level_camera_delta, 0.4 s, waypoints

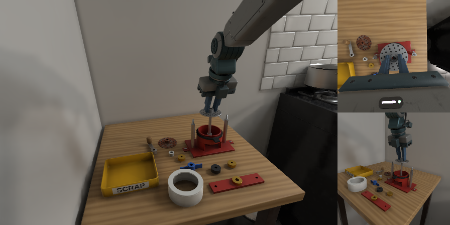R 141 243 573, -7 94 33, 98 0 21, 20. Camera 407, -1 41 91, 100 4 0

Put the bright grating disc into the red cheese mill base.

R501508500500500500491
